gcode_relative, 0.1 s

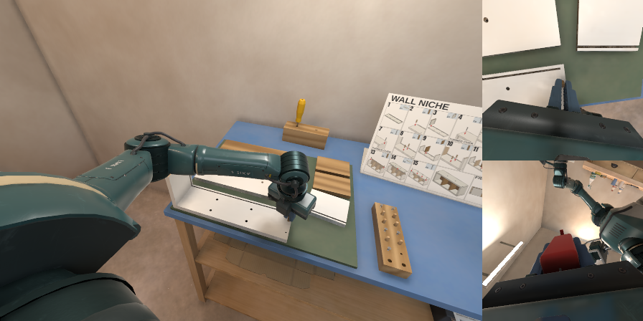R 459 -285 1103, -16 95 26, -88 -2 -48, 42. L 496 165 853, 22 0 -97, -9 -100 -2, 6. Base. Head 36 38. Camera 100 50 1353, 64 46 -62, 58 -81 0

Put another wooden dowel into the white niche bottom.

T1 G91 G1 X0.0 Y0.0 Z0.0 A0.0 B0.0 C0.0 S31.8
T2 G91 G1 X-0.2 Y0.2 Z-5.0 A0.0 B0.0 C0.0 S0.0
